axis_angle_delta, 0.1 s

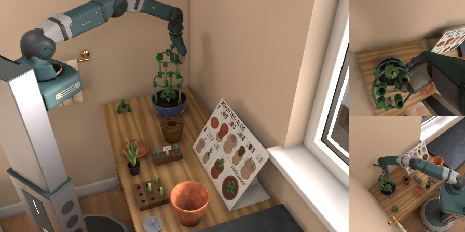R 733 -89 352, 5 60 -80, -5 -80 -60, 38, tips 15 19 124, 22 72 125, 4 72 125. Base. Camera -568 -1023 1164, 65 47 -60, 57 -82 -3

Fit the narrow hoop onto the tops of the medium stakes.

position: 0.0 0.0 -0.3; rotation: 0.68 -0.24 0.69 0.1; gripper: 2.3; thumb: 0.0 0.6 -0.1; index: 0.0 -0.5 -0.1; middle: 0.0 -0.3 0.0
base: 0.0 0.0 0.0
